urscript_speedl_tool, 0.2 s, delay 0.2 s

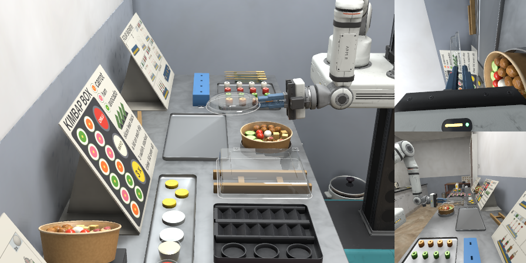R 189 528 1425, -100 9 -2, 9 100 -1, 9. Base. Camera 664, 0 40 92, 100 0 0

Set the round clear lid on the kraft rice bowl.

speedl(in_tool([-0.065, 0.087, -0.162, 0.00, 0.00, 0.00]), a=5)
rq_move(255)
set_base([0.000, 0.000, 0.00])
